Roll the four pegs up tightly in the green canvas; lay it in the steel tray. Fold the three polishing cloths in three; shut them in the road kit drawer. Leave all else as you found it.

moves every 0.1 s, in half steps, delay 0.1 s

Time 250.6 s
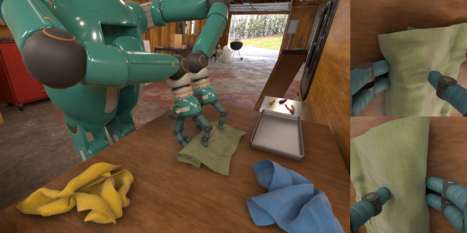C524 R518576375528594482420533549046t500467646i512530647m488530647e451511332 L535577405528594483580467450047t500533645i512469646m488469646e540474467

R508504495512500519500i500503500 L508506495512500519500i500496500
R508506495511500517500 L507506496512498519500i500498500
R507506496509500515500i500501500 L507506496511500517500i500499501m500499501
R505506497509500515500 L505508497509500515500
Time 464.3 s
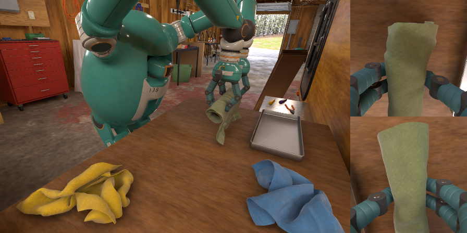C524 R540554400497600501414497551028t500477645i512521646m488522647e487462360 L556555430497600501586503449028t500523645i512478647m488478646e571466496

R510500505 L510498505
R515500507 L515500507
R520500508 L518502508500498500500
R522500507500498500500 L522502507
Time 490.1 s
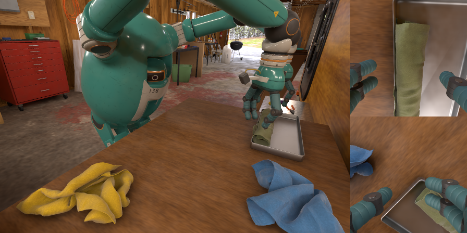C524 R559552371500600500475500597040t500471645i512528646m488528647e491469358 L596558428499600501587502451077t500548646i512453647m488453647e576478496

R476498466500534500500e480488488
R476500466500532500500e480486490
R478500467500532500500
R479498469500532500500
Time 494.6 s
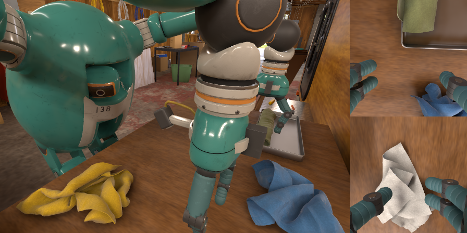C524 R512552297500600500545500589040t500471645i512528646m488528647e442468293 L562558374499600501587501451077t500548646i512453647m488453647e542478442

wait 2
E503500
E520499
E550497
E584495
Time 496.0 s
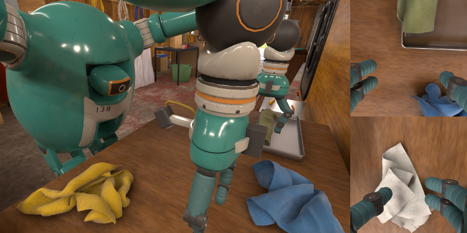C524 R512552297500600500545500589040t500471645i512528646m488528647e442468293 L562558374499600501587501451077t500548646i512453647m488453647e542478442

hold
hold
hold
R505500504500494500500t500505500i500495500m500495500 L498500497500494500500t500496500i500505500m500504500
R509500506500488500500 L496500493500490500500t500489500i500512500m500511500
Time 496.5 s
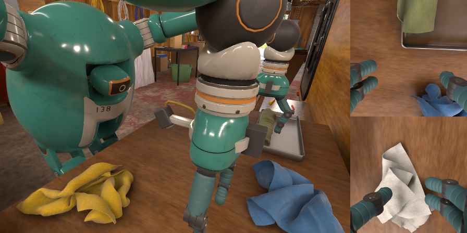C524 R512552297500600500545500589040t500471645i512528646m488528647e442468293 L562558374499600501587501451077t500548646i512453647m488453647e542478442

R514502508500484500500t500501500i500499500m500499500 L495500489500486500500i500512500m500511500
R518502510500480500500t500506498i500495499m500495499 L494500487500482500500t500491500i500505500m500510500
R520504513500476500500t500501500i500499500m500499500 L492502484500478500500t500493498i500506499m500506499
R523504514500474500500t500505499i500496499m500496499 L491502482499474498500t500497500i500503500m500503500
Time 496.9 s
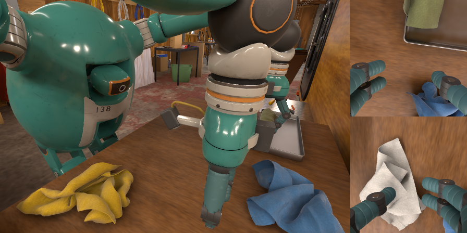C524 R516552299500600500532500595029t500477645i512523646m488523646e445469294 L561558372499600501593501462055t500536646i512464647m488465647e542478440

R525504513500472500500t500498501i500500501m500501501 L491500482499472498500t500492498i500507499m500506499
R525504517500470500500 L490500480500472500500t500501500i500501500m500501500
R525504517500468500500t500498501e525510513 L490502480500472500500t500502500m500499500
R527504516502468499500e524506516 L490502480500470500500
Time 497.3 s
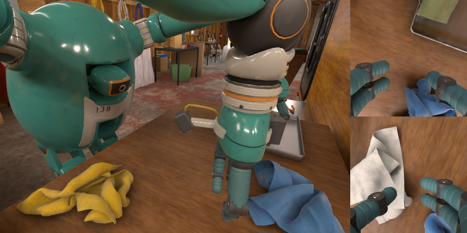C524 R521553302500600500511500599030t500476645i512523647m488523647e450472296 L559559367499600501598501482046t500532645i512468646m488469646e541478436

R527504516502468499500 L490502480500470500500
R527506516500468500500t500501500i500499500m500499500 L490502480500470500500t500496500i500504500m500504500
R526506515500470500500 L491502482499472498500t500490500i500510500m500505500
R523506514500472500500 L491502482499474498500t500495500i500505500m500505500
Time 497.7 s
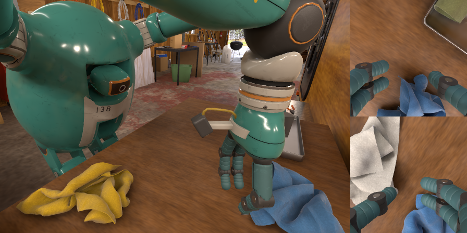C524 R526554306500600500489500599030t500476646i512523647m488523647e455475299 L557559364500600501600500503048t500533645i512468646m488468646e539478432

R523508514500472500500 L493502481500474500500t500495500i500504500m500505500
R524510516499470498500 L493504481500472500500t500497500i500503500m500505500
R526512515499468498500 L495506480500470500500t500499500i500501500m500501500
R526516515500468500500 L495508480498470501500t500493498i500505499m500505499
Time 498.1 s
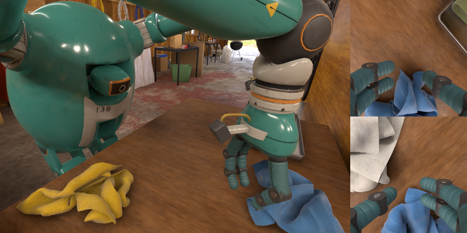C524 R532556309500600500465500594028t500477646i512522647m488522647e460478302 L555560359500600501597500526033t500525645i512476646m488475646e538478428

R526518515500468500500e527518521 L495510480498470501500t500499500i500501500m500502500
R525520517502468499500 L493510481500470500500t500495499i500504499m500505499
R524518516502470499500 L494510483500472500500t500502501i500499501m500499501
R522520512500472500500 L496510482500472500500i500499501m500499501
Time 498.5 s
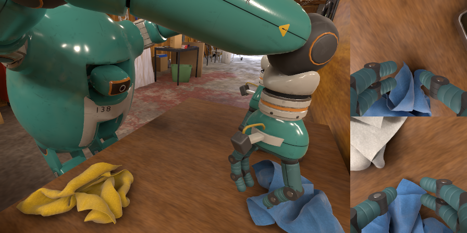C524 R537559312500600500445500584028t500477646i512522647m488522647e465483305 L554562355500600500589500545028t500522645i512478646m488478646e537479423

R522518512500474500500 L497510483500476500500
R518516510500478500500 L496508486500480500500
R514512508499482498500 L497506488500484500500
R509510506499488498500 L499504491500488500500
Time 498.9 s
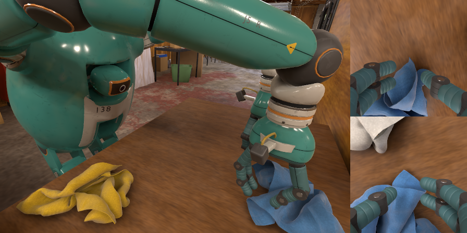C524 R542563315500600500429500570028t500477646i512522647m488522647e469488309 L553564351500600500579500562030t500524645i512477647m488477647e535480419

R505504504500494500500 L498502497500494500500
hold
R500500500
hold
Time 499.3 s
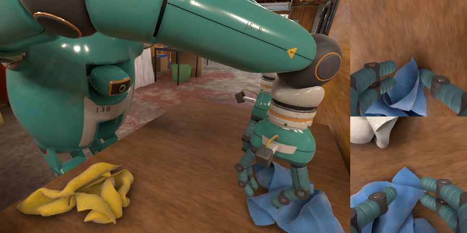C524 R543564316500600500426500567028t500477646i512522647m488522647e470490310 L553564350500600500576500565030t500524645i512477647m488477647e535481418

R500502500t500501500i500499500m500499500 L502502499500498500500t500496500i500505500m500505500
R502508499500502500500t500505499i500495499m500495499 L504508502500492500500
R501516497t500503500i500497500m500497500 L506518506500486500500t500498499i500502499m500503499
R502522496500504500500t500506498i500495498m500495498 L507524507500480500500t500490497i500508497m500509497e499502498
R502526496t500500501i500500501m500499500 L507528507500478500500t500497499i500503499m500503499
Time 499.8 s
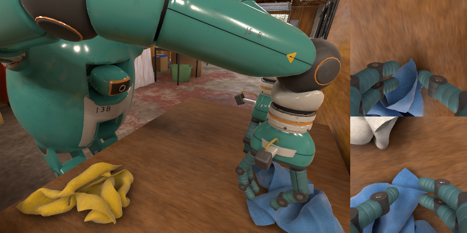C524 R543566315500600500426500568022t500480645i512519647m488519647e471491310 L554566351500600500572500569023t500521645i512481647m488481647e535482418

R502528496500504500500t500499500i500501500m500501500 L507528503500484500500t500492498i500507498m500507498
R501528497t500498501e506510506 L506532501500490500500t500504502i500498501m500497501
R502528499 L506530499500492500500t500504502
R503526501 L506532499500494500500i500496502
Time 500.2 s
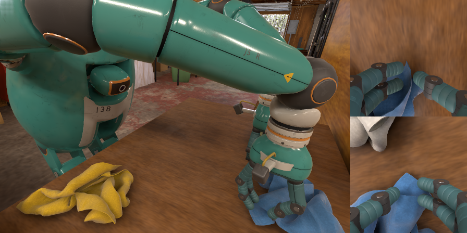C524 R543572315500600500428500570021t500480645i512519646m488519646e472494311 L555572352500600500563500578011t500514643i512486645m488486645e535484417

R500524500 L503528498m500498501
R499518498 L503520498
L502510499
hold
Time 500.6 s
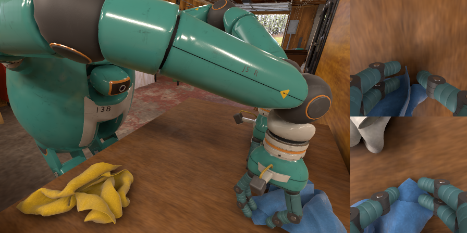C524 R544576315500600500428500570022t500480646i512519646m488519646e472497312 L556578351500600500561500579020t500519645i512482647m488482646e535488415

hold
R500502500
L500502500
R500504500
R500504500 L500504500500498500500
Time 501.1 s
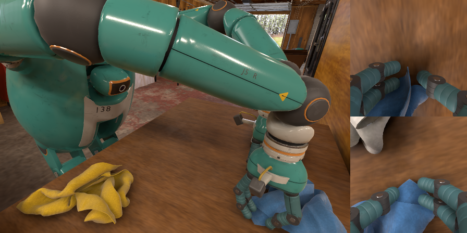C524 R544577315500600500428500570022t500480646i512519646m488519646e472497312 L556579351500600500561500579020t500519645i512482647m488482647e535488415

R500506500 L500504500
R500506500 L500506500
Rt500504500i500496500m500497500 Lt500496500i500504500m500504500
Rt500505500m500496500 L500504500t500495500i500505500m500505500
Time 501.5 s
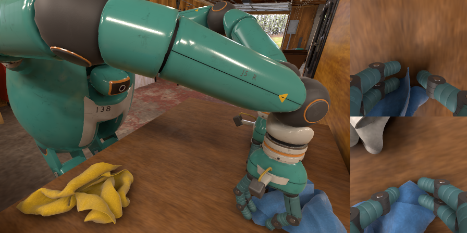C524 R544578315500600500428500570022t500480646i512519646m488519646e472498312 L556579351500600500560500580020t500519645i512482647m488482647e535489415

Rt500505500i500496500 Li500505500m500505500
Rt500505500i500495500m500496500 Lt500495500i500505500m500505500
Rt500505500m500496501 Lt500495500i500505500m500504500
Rt500506499i500495500 Lt500495500i500505500m500504500
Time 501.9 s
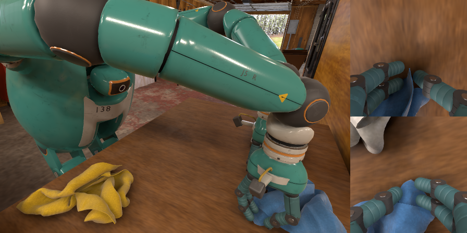C524 R544578314500600500428500570014t500484646i512514646m488516646e473498312 L556580351500600500560500580009t500514645i512487647m488487646e535489415

Rt500506500i500495500m500496500 Lt500495500i500505500m500504500
Rt500505500i500495500m500495500 Lt500495500i500505500m500504500
Rt500505500i500495500 Lt500495500i500505500m500504501
Rt500505500i500495500m500496500 Lt500495500i500506500m500504501
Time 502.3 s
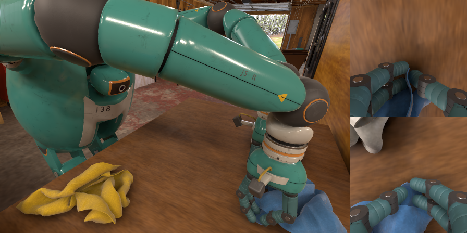C524 R544578315500600500428500570004t500490646i512510647m488512646e472498312 L556580351500600500560500580000t500508645i512492647m488492646e535489415

R498504501t500505500i500495500m500496500 Lt500494500i500506500m500505500
Rt500506499i500494499m500495500 L501506502t500498499i500506499m500504499
R500506500t500506499i500493499m500495500 L501506502t500487493i500511494m500511495
Rt500503499m500494499 Lt500476486i500520489m500519490
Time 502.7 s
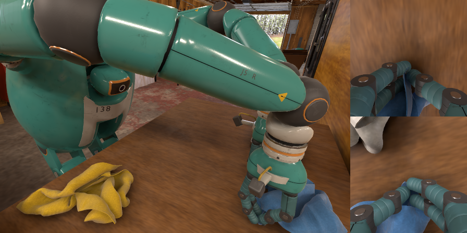C524 R544578315500600500428500570000t500494646i512505647m488508647e472498312 L556579351500600500560500580000t500506647i512495648m488493648e535489415

Rt500512494i500492496m500490496 L501504502t500469479i500525485m500525486
Rt500523487i500484491m500482491 Lt500473482i500520488m500524487
Rt500531480i500479487m500475487 Lt500477484
Li500515491m500522488
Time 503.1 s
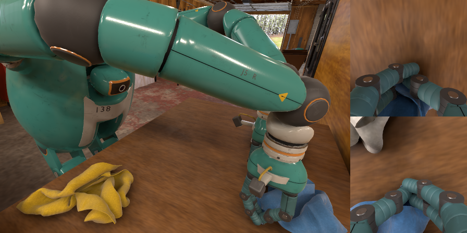C524 R544577315500600500428500570000t500495646i512500646m488507647e473498312 L556580351500600500560500580000t500499643i512504643m488497646e535489415

Rt500526482m500476487 L502502499
Rt500520485m500486491
R500500500
Rm500486492 L500502500
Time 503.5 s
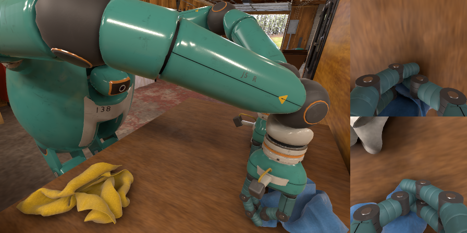C524 R544578315500600500428500570000t500504642i512498644m488497643e473498312 L556580351500600500560500580000t500498643i512504643m488497646e535489415

hold
R500494500 L500496500
R500490500 L500490500
R500484500 L500486500
R500482500 L500484500
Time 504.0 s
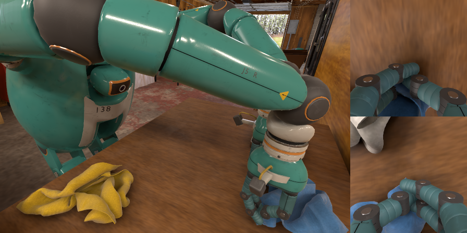C524 R544577315500600500428500570000t500504642i512498644m488497643e472497312 L556578351500600500560500580000t500498643i512504643m488497646e535488415

R500484500 L500484500
R500488500 L500488500
L500494500
hold
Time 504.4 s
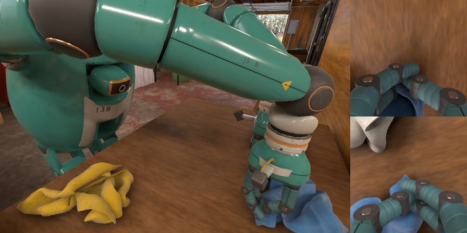C524 R544574315500600500428500570000t500504642i512498644m488497643e472496311 L556575351500600500560500580000t500498643i512504643m488497646e535486416

hold
hold
hold
hold
hold
hold
hold
hold
L500500500
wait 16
R500498500t500517487i500484491m500489493
R500494500t500503496i500497497m500500499
R500490500t500484502i500514501m500515502
R500490500t500481503i500516502m500518503
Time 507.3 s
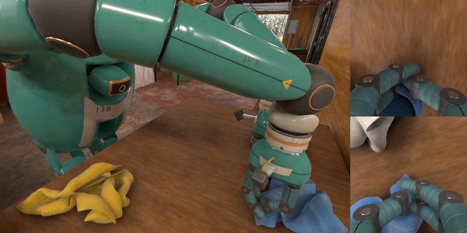C524 R544573315500600500428500570000t500503642i512498644m488498643e472495311 L556575351500600500560500580000t500498643i512504643m488497646e535486416

R500492500t500478504i500519503m500520504
R500494500
hold
hold
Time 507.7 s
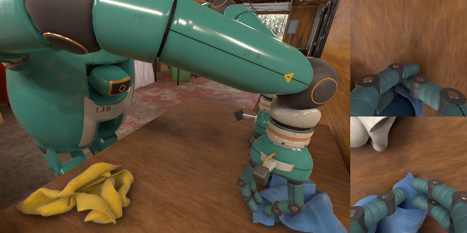C524 R544571315500600500428500570012t500485644i512514646m488514646e472494311 L556575351500600500560500580000t500498643i512504643m488497646e535486416

hold
hold
R493486497503498498500t500496500i500505500m500504500 L499486503499506498500
R487470494509496495500 L497470507498510497500
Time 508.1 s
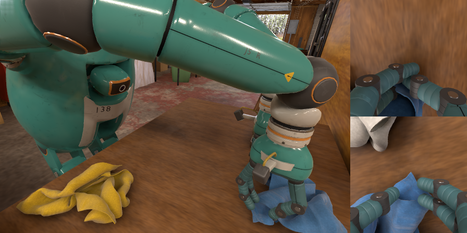C524 R544571315500600500428500569022t500480645i512518646m488519647e472494311 L556575352500600500560500580000t500498643i512504643m488497646e535486416

R482454490511494491500 L494454509496512493500
R478450490513494490500e458464458 L492450510496516493500
R477452493515494491500e455464462 L493444511496518493500
R477460498515494491500t500497500i500503500m500504500e459476464 L491446512497518492500
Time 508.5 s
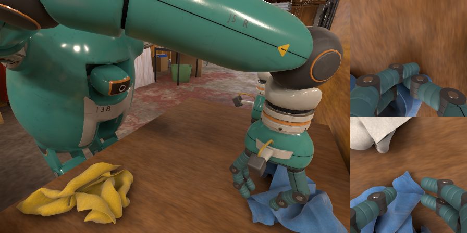C524 R539561313506599509425499566029t500476645i512523646m488523647e464488303 L555565353505600497569499573000t500498643i512504643m488497646e535478421

R480470503514494492500 L490450514498518489500
R481476507514494492500t500497500 L489452512497516488500
R480482510513496490500m500501500 L488456515497516488500
R480482510514496489500 L488456515497516488500
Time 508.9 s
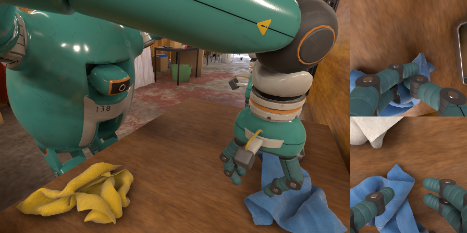C524 R535555314513597519422498563036t500473645i512526646m488526647e456484296 L553554356512599494577495563000t500498643i512504643m488497646e534469427

R479484511515496491500 L485456514496516486500
R477484512514496492500 L483456515496518486500
R477486512513496490500 L482456516496518486500
R478488514513496490500 L484456517498518485500
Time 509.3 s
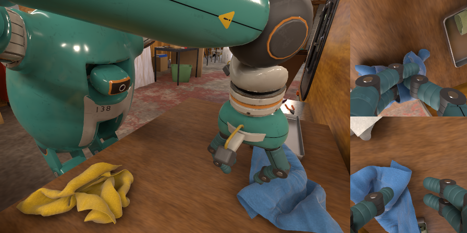C524 R531551317519594530420498560036t500473645i512526646m488526647e447484290 L550544359521597488584488553000t500498643i512504643m488497646e532460434

R476490515513496490500 L484456517498518485500
R476492515514496492500 L482456516496518486500
R477494512514496492500e469502484 L480458517496518486500
R477494512513496490500t500498500i500502500m500502500 L483458518498518485500e496488540
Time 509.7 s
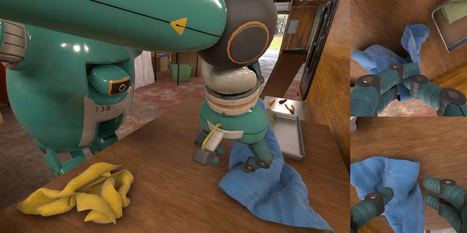C524 R526549320525589539418498557036t500473645i512526646m488526647e439485285 L546535363530594482589479542000t500498643i512504643m488497646e529453441

R477498512511496491500 L484456517498516485500e504498540
R480502513510498494500 L485460514498514485500e505500535
R490498506507500496500 L491472508499510491500e501498521
L495494503501504497500e501502506
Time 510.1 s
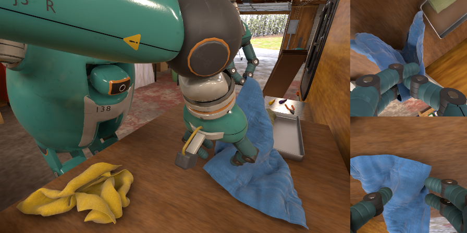C524 R521548323529584546417499556040t500471645i512527647m488528647e432485282 L543526366538589476590470532000t500498643i512504643m488497646e528451450

L500500500
hold
hold
hold
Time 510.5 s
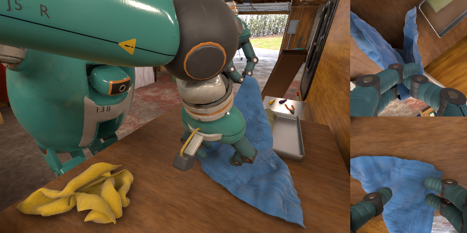C524 R521548323530583547417498556040t500471645i512528647m488528647e432486281 L543525366538589476590469531000t500498643i512504643m488497646e529451451

hold
hold
hold
hold
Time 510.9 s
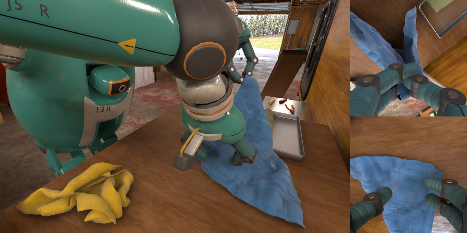C524 R521548323530583547417498556040t500471645i512528647m488528647e432486281 L543525366538589476590470531000t500498643i512504643m488497646e529451451

hold
hold
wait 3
R499500506497500502500t500505500i500495500m500495500 L502504511503504501500
R497500511493502504500 L505510523506508501500
